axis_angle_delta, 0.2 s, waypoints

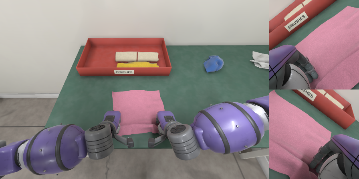R 317 -114 18, 0 0 -100, 100 0 0, 31, tips 15 23 125, 21 70 126, 3 68 126, -13 70 123. L 318 78 18, 0 0 -100, -100 0 0, 31, tips 16 -24 125, 20 -70 125, 5 -70 127, -14 -75 123. Base. Head 0 54. Camera 140 0 549, 59 0 -81, 0 -100 0

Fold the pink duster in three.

right position: -0.2 0.0 0.0; rotation: -0.08 1.00 -0.04 0.6; gripper: 4.7; thumb: 0.0 -0.8 0.0; index: 0.0 0.8 -0.1; middle: 0.1 1.0 0.0; ring: 0.1 0.7 -0.1
left position: -0.2 0.0 -0.1; rotation: -0.01 1.00 -0.05 0.6; gripper: 4.8; thumb: -0.1 0.8 -0.1; index: 0.1 -0.9 0.0; middle: -0.1 -0.8 -0.2; ring: 0.2 -0.2 -0.2
head: -0.1 0.0
